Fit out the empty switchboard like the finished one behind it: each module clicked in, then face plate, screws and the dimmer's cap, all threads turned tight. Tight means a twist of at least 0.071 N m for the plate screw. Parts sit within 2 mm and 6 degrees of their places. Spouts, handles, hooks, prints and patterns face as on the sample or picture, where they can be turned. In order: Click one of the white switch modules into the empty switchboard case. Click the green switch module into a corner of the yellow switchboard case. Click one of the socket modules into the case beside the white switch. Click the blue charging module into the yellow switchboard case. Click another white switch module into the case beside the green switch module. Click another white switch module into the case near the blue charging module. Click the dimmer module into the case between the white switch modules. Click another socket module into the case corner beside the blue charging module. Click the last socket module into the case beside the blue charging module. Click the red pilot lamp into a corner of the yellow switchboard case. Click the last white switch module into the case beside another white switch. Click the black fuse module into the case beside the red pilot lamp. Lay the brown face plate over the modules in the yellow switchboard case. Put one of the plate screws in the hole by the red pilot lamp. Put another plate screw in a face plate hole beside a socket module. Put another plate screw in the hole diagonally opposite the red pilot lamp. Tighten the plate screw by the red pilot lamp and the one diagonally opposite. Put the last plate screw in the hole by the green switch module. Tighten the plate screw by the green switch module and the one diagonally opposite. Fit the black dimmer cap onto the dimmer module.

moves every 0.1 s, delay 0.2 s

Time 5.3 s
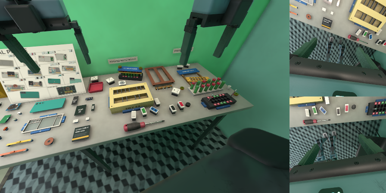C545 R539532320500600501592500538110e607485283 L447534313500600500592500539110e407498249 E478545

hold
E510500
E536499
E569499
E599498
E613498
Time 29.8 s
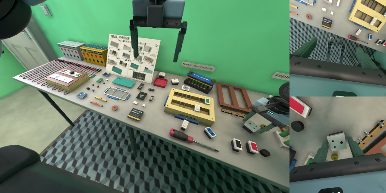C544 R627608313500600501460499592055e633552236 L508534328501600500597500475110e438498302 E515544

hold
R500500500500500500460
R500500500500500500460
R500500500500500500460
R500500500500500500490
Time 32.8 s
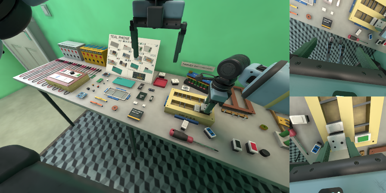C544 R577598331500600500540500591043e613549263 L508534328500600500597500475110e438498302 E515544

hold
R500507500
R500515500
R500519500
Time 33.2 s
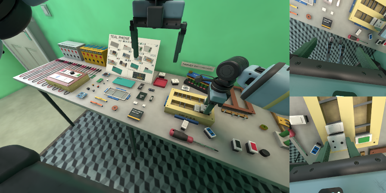C544 R577600331500600500540500591043e613550263 L508534328501600500597500475110e438498302 E515544

R500519500
R500522500
R500525500
hold
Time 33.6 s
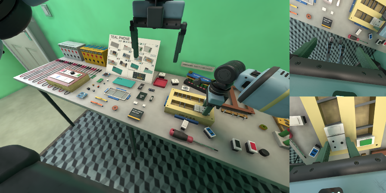C544 R577602332500600501541499591043e613552264 L509534328501600500597499475110e439498303 E515544

hold
R500517500499500500500
R500509500
R500504500
R500499500e500494501
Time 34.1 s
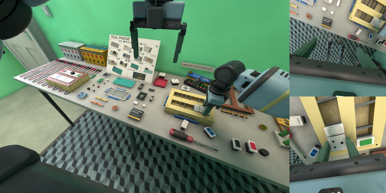C544 R577602332500600501541499591043e613552264 L508534328501600500597500475110e438498303 E515544

Re499495502
R500498500
hold
hold
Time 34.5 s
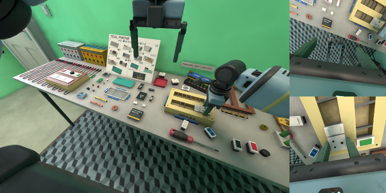C544 R577602331500600501541499591043e613551263 L508534328501600500597500475110e438498302 E515544

R500498500499500500512
hold
hold
hold
R500497498
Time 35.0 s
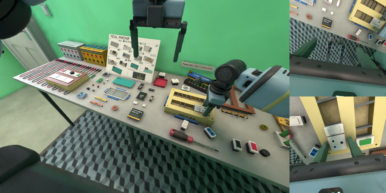C544 R577601331500600501541499591055e613550263 L508534328501600500597500475110e438498302 E515544

R499489496500499500500
R498485488500492500500
R497487476500481500500
R496493465500473500500
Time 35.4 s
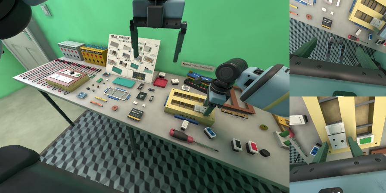C544 R576598330500600500539500592055e614549262 L508534328500600500597500475110e438498302 E515544

R495499460500469500500
R495505461499469500500
R496509468499473500500e514502483
R497511477499481500500
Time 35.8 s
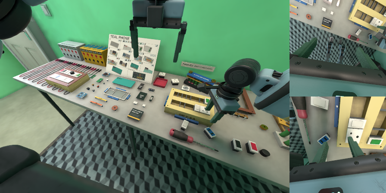C544 R574596315500600501499499600055e622550254 L508534328501600500597499475110e438498302 E515544

R498510486499489500500
R499507494499495501500
hold
R500500500500500500500
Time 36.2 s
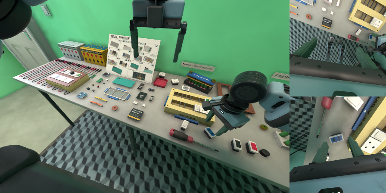C544 R573600306500600500474500597055e625551250 L508534328501600500597499475110e438498302 E515544

hold
hold
R502506500
R504512500500499500500
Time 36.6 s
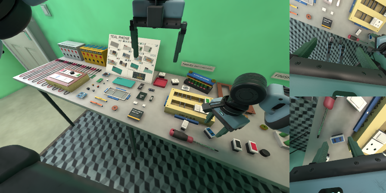C544 R573600306500600500474500596055e625551250 L508534328501600500597500475110e438498302 E515544

R504516500
R503517500500499500500
R502514500
R501509500
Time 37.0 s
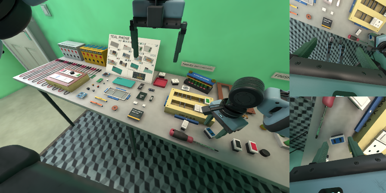C544 R574605306500600500472500596055e625554249 L508534328500600500597500475110e438498302 E515544

hold
hold
hold
R500500500500500500460
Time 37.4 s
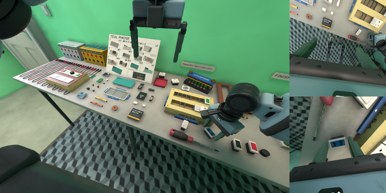C544 R575609306500600500472500596055e626555249 L508534328501600500597500475110e438498302 E515544

R500500500500500500460
R500500500500500500460
R500500500500500500490
R500494500500500500490
R500483500500500500490
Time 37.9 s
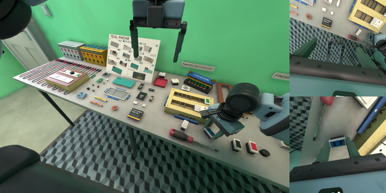C544 R575609306500600500472500596043e626555249 L508534328501600500597500475110e438498302 E515544

R500472501500504500500
R499465502500510500500e499481504
R495467508500514500500e495483509
R490477516500514500500e488489516
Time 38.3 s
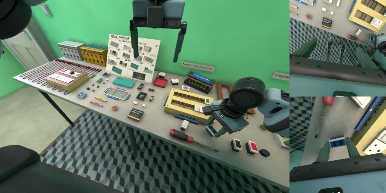C544 R575600306500600500476500597043e626550249 L508534328500600500597500475110e438498302 E515544

R481488529500516500500
R473493544500520500500
R468497551500523499500
R467497552501524499500
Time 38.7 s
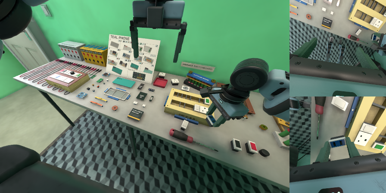C544 R569591316500600500500500600043e616547261 L508535328500600500597500475110e438498302 E515544

R471498547502521500500
R476500539501517500500
R484504527501513500500
R492508514501507500500
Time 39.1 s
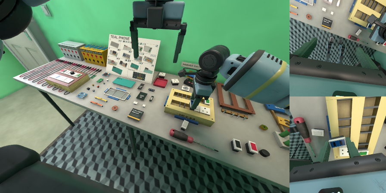C544 R556590336500600500532500595043e596545275 L508535328500600500597500475110e438498302 E515544

R498508506
hold
R500501500
hold
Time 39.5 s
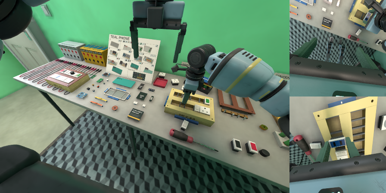C544 R552593342500600500541500591043e591546277 L508535328500600500597500475110e438498302 E515544

hold
R499507499500501500500e501500500
R498513498
R499514498
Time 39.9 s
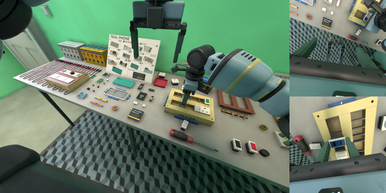C544 R552594342500600500541500591043e592546277 L508534328501600500597500475110e438498302 E515544

R500511499
R500506500
hold
R500501500
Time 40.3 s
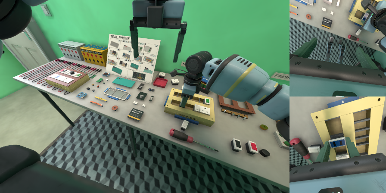C544 R552598342500600500541500591043e592548276 L508534328501600500597500475110e438498302 E515544

hold
R500502500
R500508500
R500516500
R500522500
R500525500
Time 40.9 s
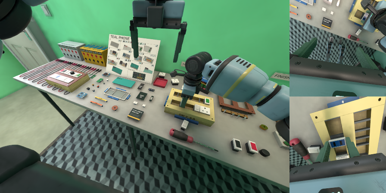C544 R552600342500600501541499591043e592549277 L508534328501600500597500475110e438498302 E515544

R500527500
R500528500
R500526500
hold
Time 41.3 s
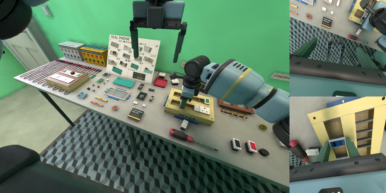C544 R552602343500600501541499591043e592551277 L508534328501600500597500475110e438498303 E515544

hold
R500517500
R500510500
R500504500
R500500500
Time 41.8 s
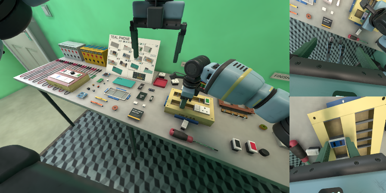C544 R552602342500600501541499591043e592551276 L508534328500600500597500475110e438498302 E515544

R500499500
hold
hold
R500499500499500500512
hold
